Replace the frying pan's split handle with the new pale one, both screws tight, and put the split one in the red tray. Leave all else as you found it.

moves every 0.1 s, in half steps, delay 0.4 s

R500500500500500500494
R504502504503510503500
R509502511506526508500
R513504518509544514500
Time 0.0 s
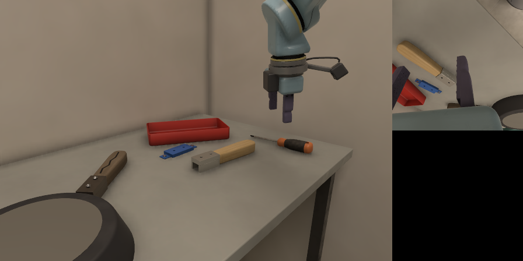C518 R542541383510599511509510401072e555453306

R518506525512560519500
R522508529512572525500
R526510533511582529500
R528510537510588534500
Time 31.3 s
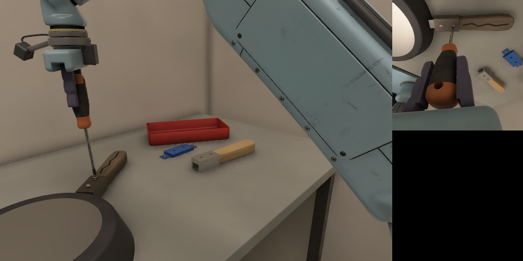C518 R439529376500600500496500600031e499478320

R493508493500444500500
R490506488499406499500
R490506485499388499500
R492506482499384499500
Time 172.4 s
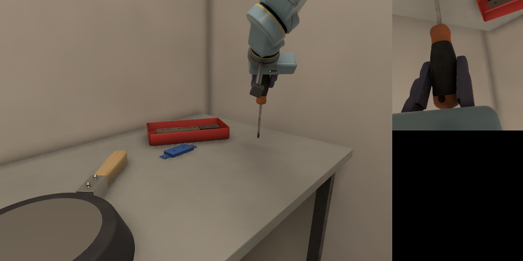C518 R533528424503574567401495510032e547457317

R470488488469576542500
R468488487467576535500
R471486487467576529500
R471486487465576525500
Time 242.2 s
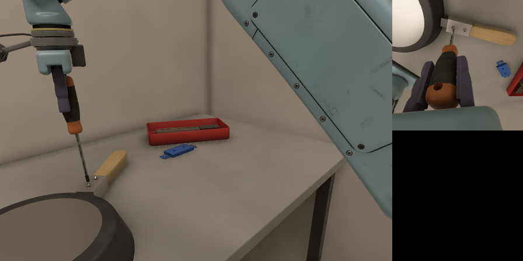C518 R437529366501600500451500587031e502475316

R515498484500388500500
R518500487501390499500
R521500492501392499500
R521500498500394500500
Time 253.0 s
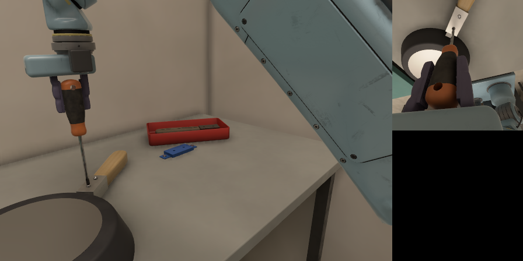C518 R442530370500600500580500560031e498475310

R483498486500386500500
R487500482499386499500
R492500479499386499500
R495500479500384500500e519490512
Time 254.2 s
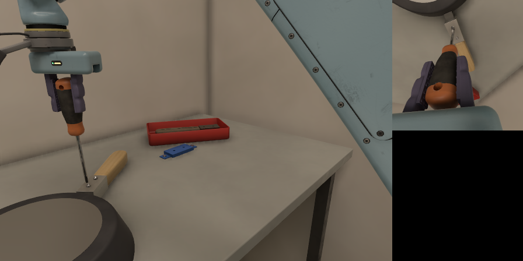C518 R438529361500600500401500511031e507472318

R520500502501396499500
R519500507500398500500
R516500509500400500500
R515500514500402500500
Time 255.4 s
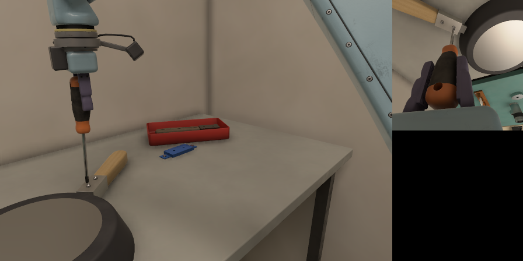C518 R448529364500600500560500420031e520468327

R497508486500568500500
R492506482500594500500
R490506482500602500500
R488506483499606501500
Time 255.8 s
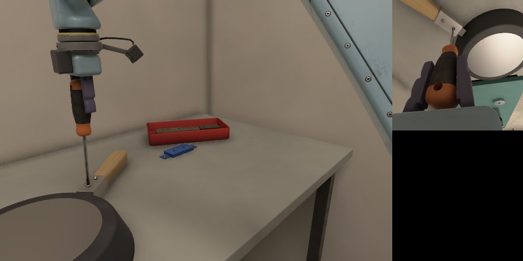C518 R448531365500600500568500427031e521469328

R485506486499604501500
R481506488499606501500
R477506492500606500500e478508491
R477506498499606501500
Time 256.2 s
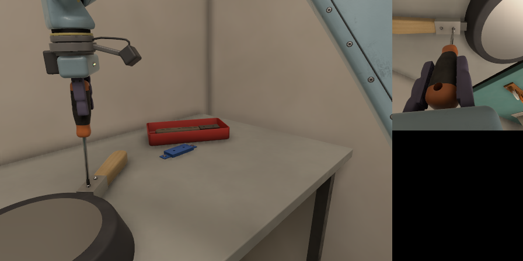C518 R447531361501600501507500400031e519468324

R479506502499608504500
R479506505500610503500
R478506509499608501500
R481506515499610501500
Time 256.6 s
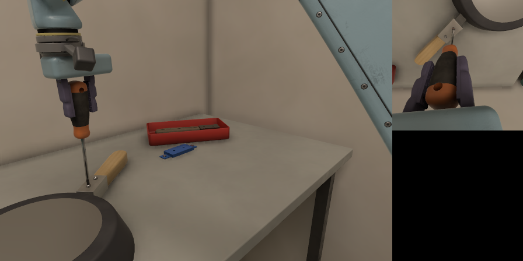C518 R443531359501600501435501424031e514468320

R484506517500614503500
R488506519501616501500
R491506522501616501500
R496506524501614501500
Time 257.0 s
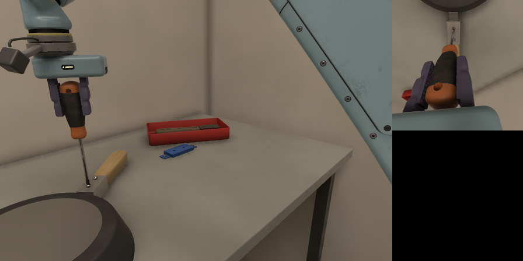C518 R439531360501600500400501494031e509471318

R502506524500614503500
R506506522501614501500
R509506520501614501500
R513506515501614501500
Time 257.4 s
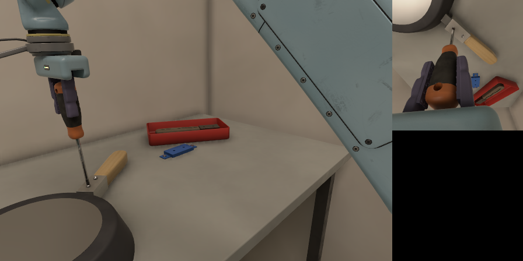C518 R436531364501600500430501571031e503474317

R516506512501614501500
R519506509500616500500
R520506505500612500500
R516506501500580500500
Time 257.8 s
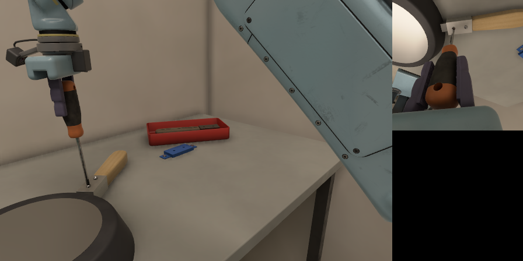C518 R438531369500600500506500600031e500475315

R506504500501538499500
hold
hold
R499496499500496500500
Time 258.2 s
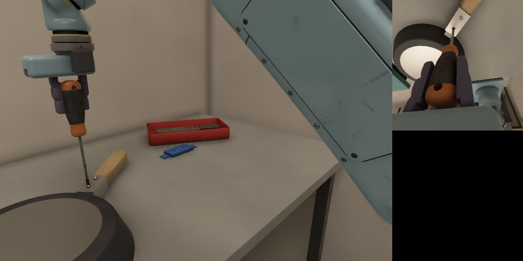C518 R442531370500600500577501564031e499475311

R496488499500486500500
R490488499500448500500
R483494498500410500500
R480500495500392500500
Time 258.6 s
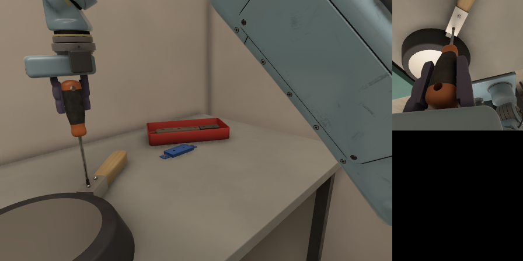C518 R443531370500600500581500558031e498475310

R480500489500386500500
R484498485500384500500
R487500482500386500500
R491500478500382500500e516494515
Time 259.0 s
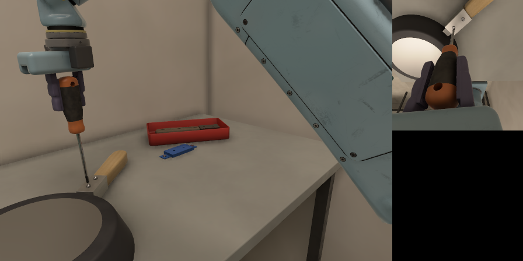C518 R440529370500600500546500589031e499475312

R495500479499384499500e520492514
R501498479500386497500
R505500477501384499500
R509500478500384500500
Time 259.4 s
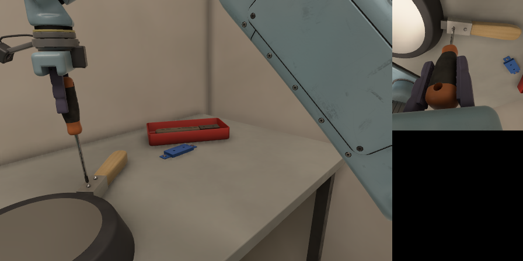C518 R437529366500600500462500593031e501475315

R515500484499388499500
R517500488499390499500
R518500490500390500500
R520498494500392500500
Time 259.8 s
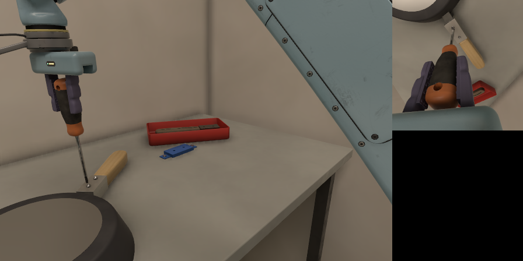C518 R437530362500600500405500531031e505472317

R521498498501394499500
R521500504501394499500
R520500505500398500500
R517500508500400500500
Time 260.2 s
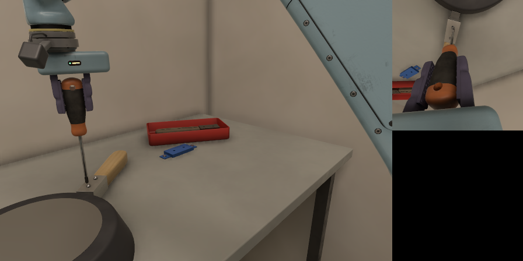C518 R441529359500600500413500451031e511469319

R515500514500398500500
R513500515500400500500
R509500517500398500500
R505500518500400500500
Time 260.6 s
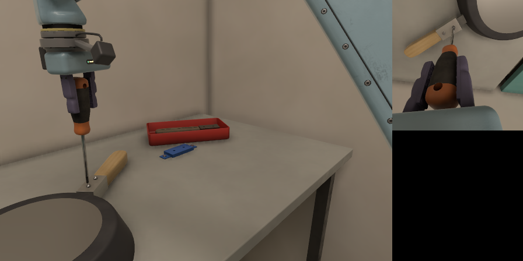C518 R445529360500600500473500404031e516468321

R503500514500424500500
R503502508500456500500e506506517
R502506504500482500500
R499514501
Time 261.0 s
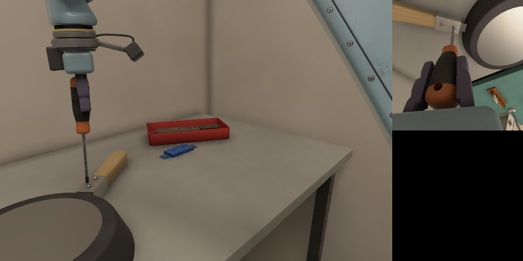C518 R447529363500600500546500411031e520468325

R498514493500526500500
R497508486500566500500
R494508483500592500500
R490508482500600500500
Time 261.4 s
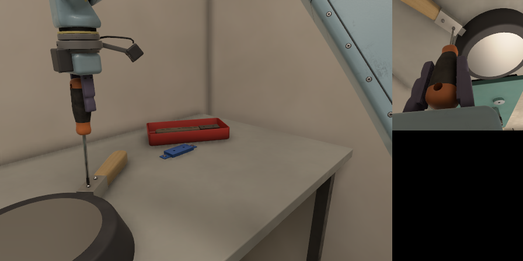C518 R448531365500600500570500428031e521469329

R488508483499602501500
R485508486499604501500
R481508488499606501500
R479506494499604501500
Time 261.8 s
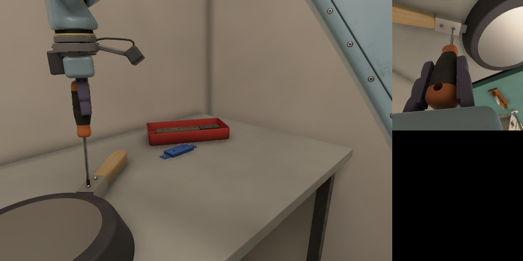C518 R447531362500600500527500404031e520468326

R479506496499604501500
R477506501499608501500
R477506504499608501500
R478506509500612503500
